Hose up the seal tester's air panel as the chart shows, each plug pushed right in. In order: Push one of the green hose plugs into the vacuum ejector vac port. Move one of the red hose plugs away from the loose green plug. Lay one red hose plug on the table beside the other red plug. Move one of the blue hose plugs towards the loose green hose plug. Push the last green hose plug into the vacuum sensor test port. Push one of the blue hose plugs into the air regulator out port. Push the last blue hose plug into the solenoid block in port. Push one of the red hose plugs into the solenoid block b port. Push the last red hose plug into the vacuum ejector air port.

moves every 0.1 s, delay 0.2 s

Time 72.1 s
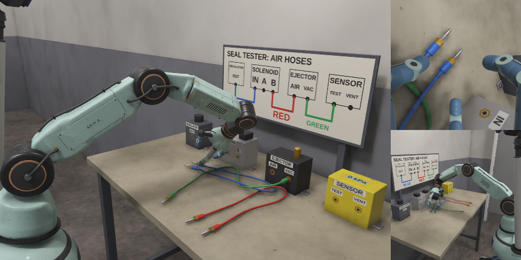C518 R512616533451574545532467589076t500454646i540523647m460523647e469538471

hold
R498500504501499497500
R495500509503498492500
R492500514504497488500
R491501516504496486500
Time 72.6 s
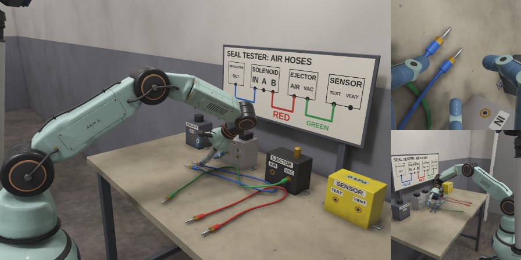C518 R512616534452575546531465589076t500454646i540523647m460523647e469538471

R493505513504497488500
R495509507502499492500
R497511502
R497511498500500499500
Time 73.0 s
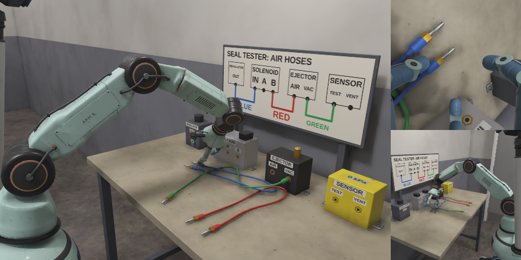C518 R509618540464579549519455587076t500454646i540523647m460523647e463530473

R495508493
R492503489
R490498488
R492495490500500501500t500498501
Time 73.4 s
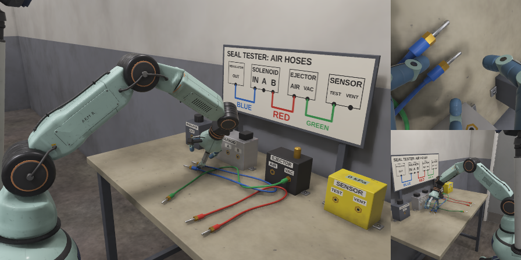C518 R508622540466580549517454587076t500454646i540523647m460523647e462529473

R498490494499499502500
R506486497498499504500
R513489496497499510500
R518495494495499514500
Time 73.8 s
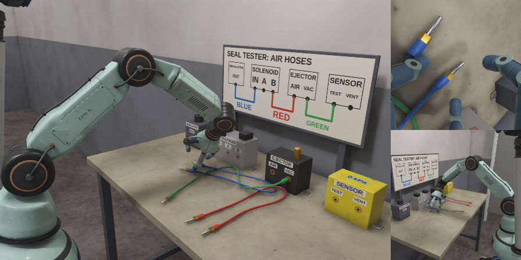C518 R505620535465580549518455587076t500454647i540523647m460523647e460525471

R517499494495500513500
R512500496496500510500
R505499498
R501500499500500502500
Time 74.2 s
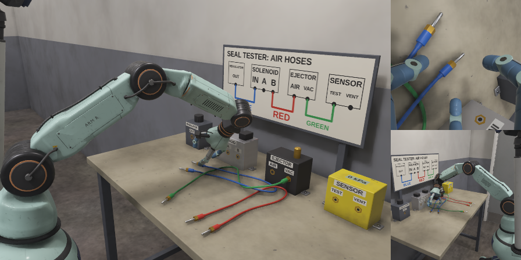C518 R511616532452576543524464590076t500454647i540523647m460523647e468536472

hold
hold
hold
R499502502499500499500t500506496i495497495m505497495
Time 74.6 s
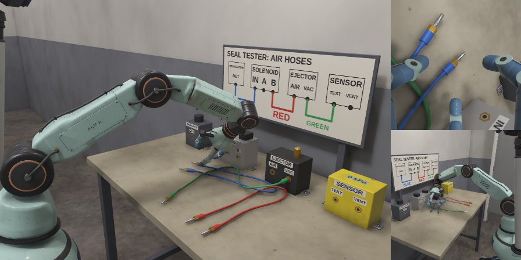C518 R512616532448574542525467591076t500454647i540523647m460523647e471540472

R497505504499500498500t500511491i489494488m511494488
R494509506498499497500t500512488i489494487m511494487
R492511508497499496500t500511490i490494491m510495491
R491513509496500495500t500508494i491495496m509495496
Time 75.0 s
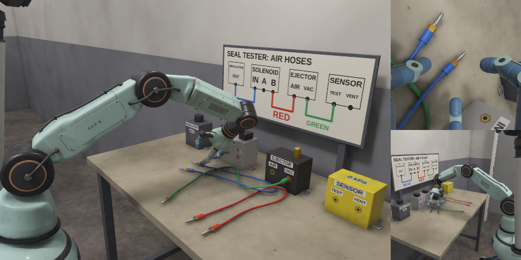C518 R512617532449575541525467591069t500457645i536521644m463521644e470540472

R491513508496500495500i491495498m509495498
R493513507497500496500t500503499i495497499m505497499
R495513505t500504500i496497500m504497500
R496512503t500506500
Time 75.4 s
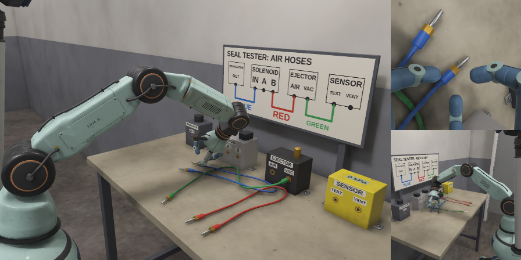C518 R508622536453580537523470593039t500471633i523514633m476514633e467538475

R497511502t500503500i500500499m500501500
R499508501t500504498i497499498m503499498
R500505501t500503500i499500500m501500500
Rt500501500i497498500m503498499
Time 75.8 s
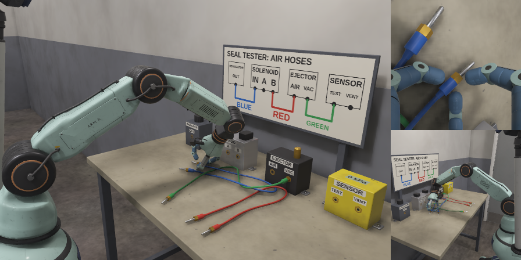C518 R506628538455582536522471593028t500477633i519510633m481511633e467539477

R500504501t500502499i495497498m505497498
Rt500504498i494496496m506496496
Rt500503499i496498498m504498498
Rt500499502i504502502m496502502
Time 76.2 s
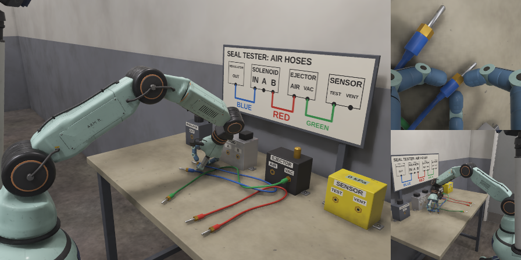C518 R506629537455582535522472593022t500479631i516509632m484509631e467539477

Rt500497503
Rt500496504i505503503
Rm496502502
hold
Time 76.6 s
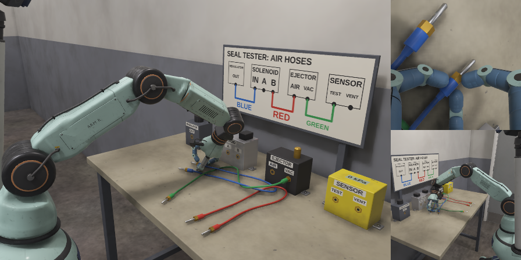C518 R506629538455582535522472593020t500481631i515509631m485509631e467539477

Rt500497502m497501502
Rm497501502
Rt500501502i498499500m499499502
Rt500505501i496497500m503497501
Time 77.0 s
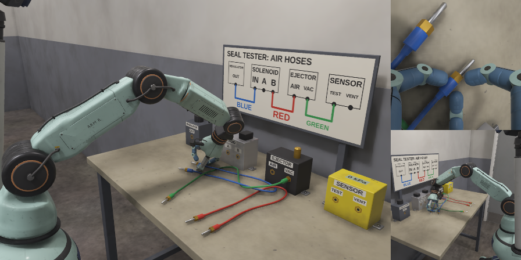C518 R506629538455582535522472593024t500481633i518510633m483510632e467539477

Rt500505500m504497500
R500502501t500506499i495497500m505496499
R499500501t500505500i498499500m505497500
R499496501t500501499i498499498m502498499
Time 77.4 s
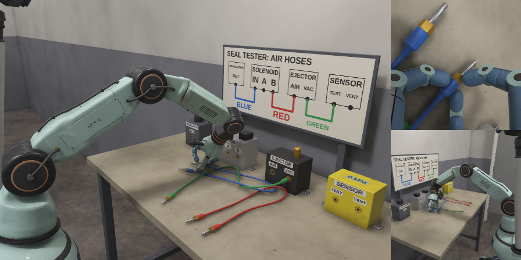C518 R506629538455582535522472593017t500484633i515508633m485509633e467539477

R500491500t500502497i495497495m504497496
R500486500i494497495m505496495
R500483500m504497496
R501484500t500503498i496498498m504497497
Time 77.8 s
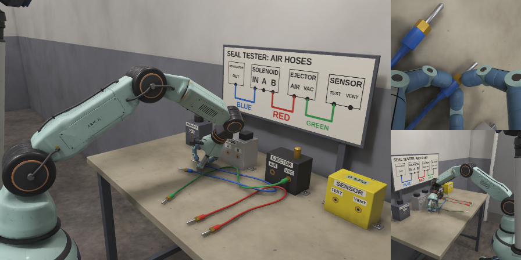C518 R506627538455582536522471593014t500486633i513507633m487508633e466538477

R501488500
R500494500
hold
hold
